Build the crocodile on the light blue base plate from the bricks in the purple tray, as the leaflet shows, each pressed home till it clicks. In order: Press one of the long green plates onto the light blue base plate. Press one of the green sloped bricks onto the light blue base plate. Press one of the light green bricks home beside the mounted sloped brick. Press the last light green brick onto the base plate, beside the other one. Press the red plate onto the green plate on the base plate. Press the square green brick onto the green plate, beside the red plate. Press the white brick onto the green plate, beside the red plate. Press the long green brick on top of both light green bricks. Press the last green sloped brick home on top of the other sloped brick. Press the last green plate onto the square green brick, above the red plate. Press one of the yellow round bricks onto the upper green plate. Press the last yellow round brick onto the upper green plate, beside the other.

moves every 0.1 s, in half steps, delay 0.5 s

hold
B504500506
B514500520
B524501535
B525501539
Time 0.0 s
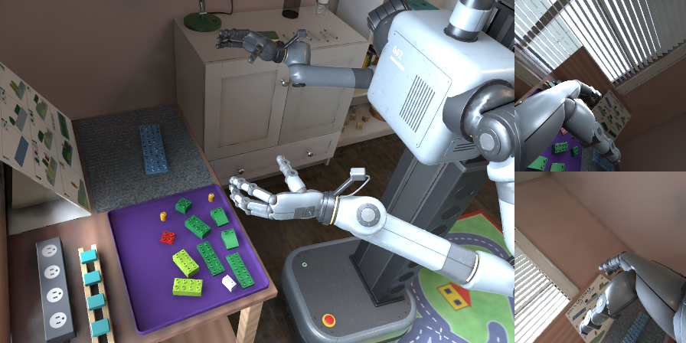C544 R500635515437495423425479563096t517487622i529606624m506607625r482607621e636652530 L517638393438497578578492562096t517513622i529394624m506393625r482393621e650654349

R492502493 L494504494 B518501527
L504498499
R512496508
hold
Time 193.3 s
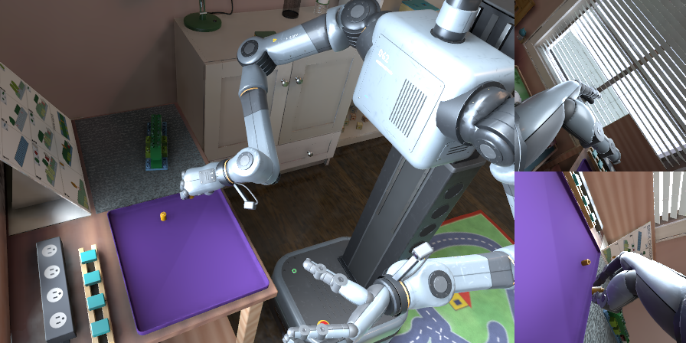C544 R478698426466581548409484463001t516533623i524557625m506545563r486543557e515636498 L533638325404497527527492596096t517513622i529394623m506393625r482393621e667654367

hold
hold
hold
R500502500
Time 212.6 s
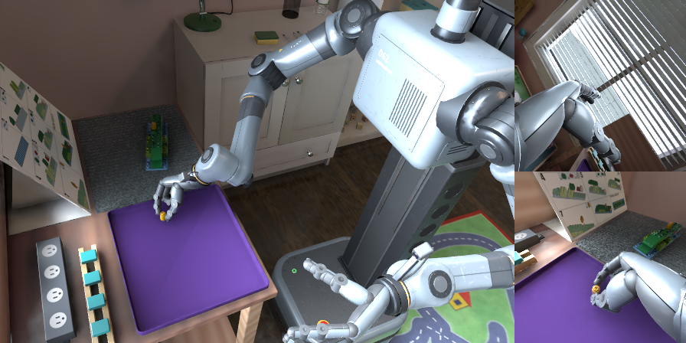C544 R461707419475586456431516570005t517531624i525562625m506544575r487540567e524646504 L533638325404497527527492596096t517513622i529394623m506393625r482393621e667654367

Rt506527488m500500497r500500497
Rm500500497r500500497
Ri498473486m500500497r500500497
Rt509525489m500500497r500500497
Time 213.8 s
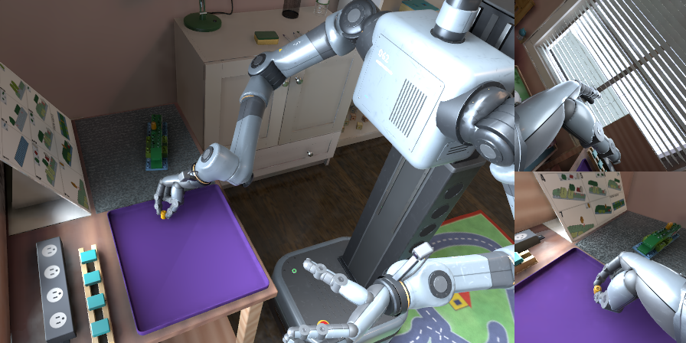C544 R461705419475586456431516570000t513536622i525559624m506544567r487541559e524645505 L533638325404497527527492596096t517513622i529394623m506393625r482393621e667654367

R487474599500520500500t511526489r500501499e518476561
R487480599501520498500e521474557
R487484599501520498500e524472556
R486486601500520500500e524470554
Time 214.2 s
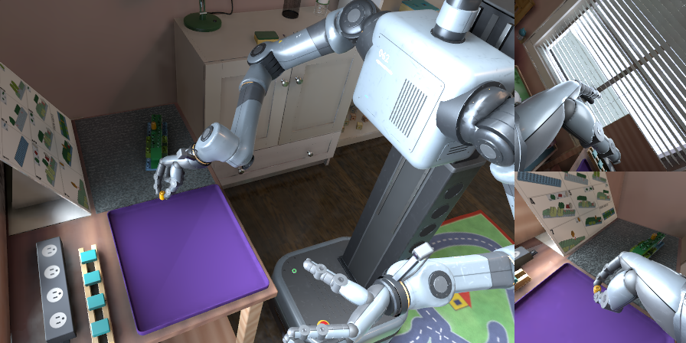C544 R460694428472586457436516575000t513536622i525559624m506545564r487542557e523641513 L533638325404497527527492596096t517513622i529394623m506393625r482393621e667654367

R486490601500520500500e526470550
R486492601500520500500e527470547
R485494603501522498500e526468542
R485500603501522498500e524468537
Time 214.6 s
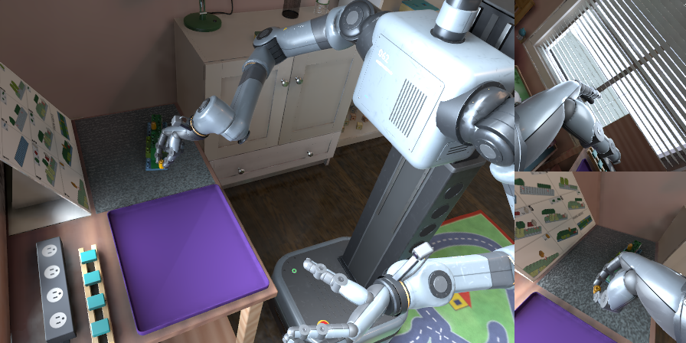C544 R456687450466586462449517584000t515536622i525559624m506545564r486543556e527636527 L533638325404497527528492596096t517513622i529394623m506393625r482393621e667654367

R484504600500520500500e523470533
R485510592500520500500e520480523
R485516579500520500500e511490512
R486524548500514500500
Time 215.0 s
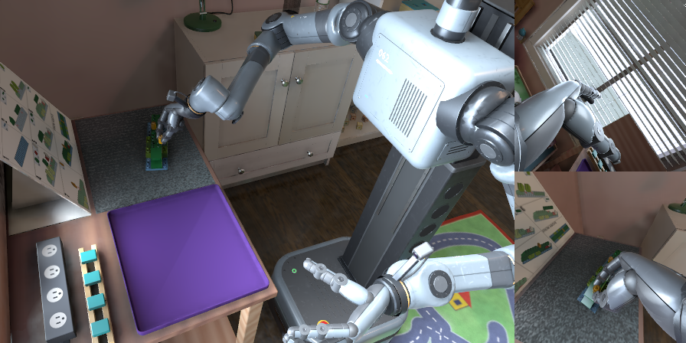C544 R452685473460586467462517591000t516535623i525559624m506545564r486543556e533629538 L533638325404497527528492596096t517513622i529394623m506393625r482393621e667654367

R491528520500508500500
R494518504
R498508499
hold
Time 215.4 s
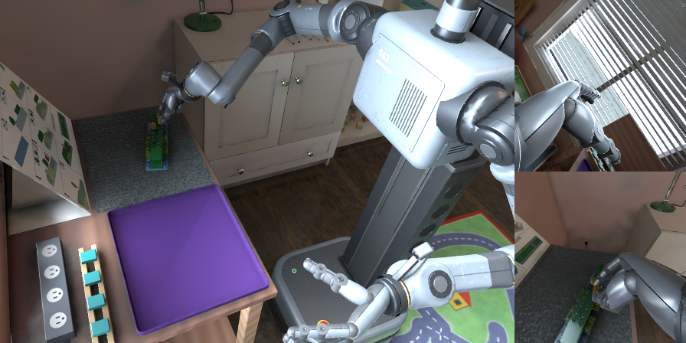C544 R448686495456586474477518596000t516535623i525559624m506545564r486543556e537623545 L533638325404497527528492596096t517513622i529394623m506393625r482393621e666654367

hold
R500500500
hold
hold
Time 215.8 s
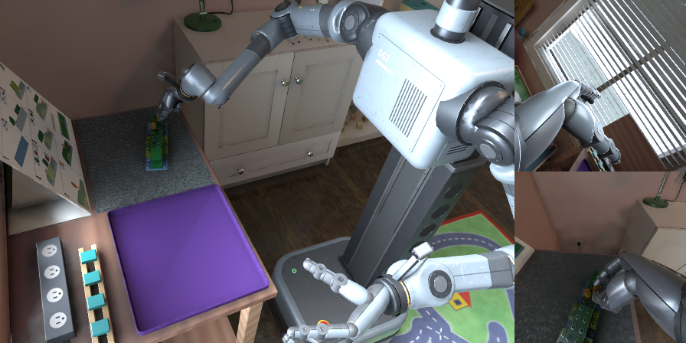C544 R446691502455586477484518597000t516535623i525559624m506545564r486543556e538624545 L533638325404497527527492596096t517513622i529394623m506393625r482393621e667654367

hold
R501502498501500498500
R499506496501502498500
R497512497
R498518499
R500516500
R500512500
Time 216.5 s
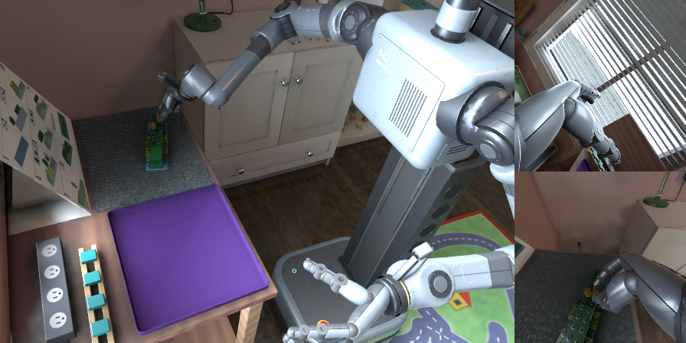C544 R446691501455586477484518597000t516535623i525559624m506545564r486543556e538625545 L533638325404497527527492596096t517513622i529394623m506393625r482393621e666654367

R498510499
R496508499
R498508499
R500506500
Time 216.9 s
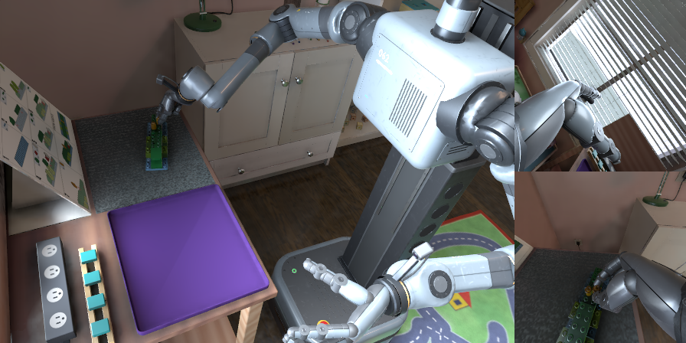C544 R446693501455586477485518597000t516535623i525559624m506545564r486543556e537626544 L533638325404497527527492596096t517513622i529394623m506393625r482393621e667654367

R500504500
hold
Rt509527488i498472486
hold
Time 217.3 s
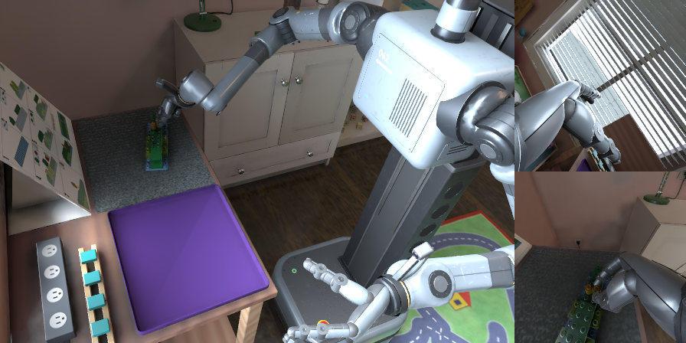C544 R445696501455586477485518597000t516535623i525559624m506545564r486543556e537628543 L533638325404497527527492596096t517513622i529394623m506393625r482393621e666654367

hold
R500504500
R500508500
R501510498
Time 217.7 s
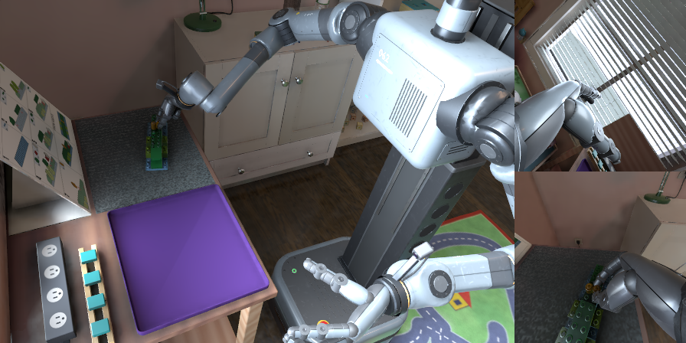C544 R445697501455586477485518597000t516535623i525559624m506545564r486543556e537628543 L533638325404497527527492596096t517513622i529394623m506393625r482393621e667654367

R501510498
hold
hold
R500512500
